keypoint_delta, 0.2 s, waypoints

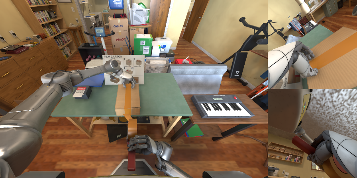R -16 530 98, -99 -1 -12, -2 -97 24, 16, tips 15 30 135, 24 63 135, 6 62 135, -12 60 128. L -47 547 561, 1 100 -1, -100 1 -4, 43, tips 14 -23 133, 25 -83 135, 7 -82 135, -11 -84 131. Base. Head 0 46. Camera 1467, 0 72 70, 100 0 0

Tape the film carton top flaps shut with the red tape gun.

R553489519500482505501512500t504545479i497474488m500492497r500499499 L500509499493499500502501499t499503500i500501501m500499501r500500500 B500500500
